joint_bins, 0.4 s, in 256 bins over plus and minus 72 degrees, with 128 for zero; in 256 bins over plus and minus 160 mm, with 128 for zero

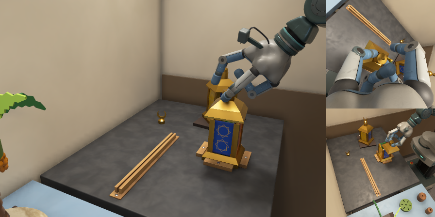R joints -87 125 -13 125 -24 31 77, 449 20 216, 64 -6 -77, -10 -100 0, 24, tips 0 -23 158, 47 0 158, 0 20 158, 24 0 99. Torso joints 493. Base. Camera 332 645 414, 41 -84 -36, -90 -44 1

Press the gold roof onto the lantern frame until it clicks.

147 127 130 131 121 126 121 15 128 128 128 128 128 128 128 128 128 128 128 128 128 128 128 128
